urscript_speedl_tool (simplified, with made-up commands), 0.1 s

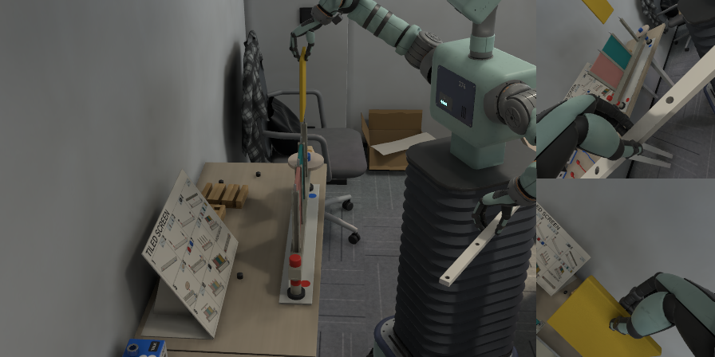R 73 601 1768, -3 100 -4, -100 -2 8, 5, tips 13 30 105, 18 48 106, 4 47 106. L 464 811 1172, -1 100 -1, 79 0 -61, 17, tips 12 -27 106, 18 -56 105, 4 -57 107. Base. Camera 1146, -2 49 87, 100 4 0

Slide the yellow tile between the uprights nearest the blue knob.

right: speedl(in_tool([0.017, 0.013, 0.006, 0.00, 0.00, 0.00]), a=5)
right: rq_move(255)
right: set_thumb([0.000, 0.000, 0.000])
right: set_index([0.000, 0.000, 0.000])
right: set_middle([0.000, 0.000, 0.000])
left: speedl(in_tool([-0.020, -0.003, 0.009, 0.00, 0.00, 0.00]), a=5)
left: rq_move(247)
left: set_thumb([0.000, 0.000, 0.000])
left: set_index([0.000, 0.000, 0.000])
left: set_middle([0.000, 0.000, 0.000])
set_base([0.003, 0.002, -0.01])
